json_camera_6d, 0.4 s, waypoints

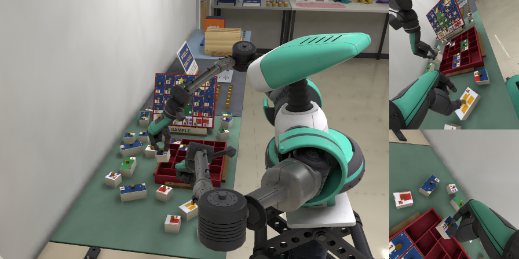R -123 70 1407, 13 83 54, -98 20 -7, 2, tips 15 34 125, 16 58 126, 6 44 68, -10 41 61, -22 41 55. L -2 189 1218, 0 89 46, 31 44 -84, 10, tips 15 -29 124, 15 -65 126, 6 -44 74, -10 -40 66, -22 -39 60. Base. Camera 826, 0 -89 -46
{"right": {"position": [-0.123, 0.070, 1.407], "rotation": [0.167, 0.518, -0.839, -0.978, 0.195, -0.074], "gripper": 0.002, "thumb": [0.015, 0.034, 0.125], "index": [0.016, 0.058, 0.126], "middle": [0.006, 0.044, 0.068], "ring": [-0.010, 0.041, 0.061], "little": [-0.022, 0.041, 0.055]}, "left": {"position": [-0.002, 0.189, 1.218], "rotation": [0.952, -0.143, 0.270, 0.305, 0.440, -0.845], "gripper": 0.010, "thumb": [0.015, -0.029, 0.124], "index": [0.015, -0.065, 0.126], "middle": [0.006, -0.044, 0.074], "ring": [-0.010, -0.040, 0.066], "little": [-0.022, -0.039, 0.060]}, "base": [0.000, 0.000, 0.000]}

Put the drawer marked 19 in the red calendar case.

{"right": {"position": [-0.115, 0.084, 1.413], "rotation": [0.166, 0.516, -0.841, -0.976, 0.205, -0.067], "gripper": 0.000, "thumb": [0.015, 0.039, 0.123], "index": [0.016, 0.053, 0.124], "middle": [0.006, 0.044, 0.068], "ring": [-0.010, 0.040, 0.061], "little": [-0.021, 0.040, 0.055]}, "left": {"position": [-0.005, 0.195, 1.212], "rotation": [0.953, -0.144, 0.268, 0.304, 0.433, -0.849], "gripper": 0.010, "thumb": [0.015, -0.029, 0.124], "index": [0.015, -0.065, 0.126], "middle": [0.006, -0.044, 0.073], "ring": [-0.010, -0.040, 0.066], "little": [-0.021, -0.039, 0.060]}, "base": [0.000, 0.000, 0.000]}
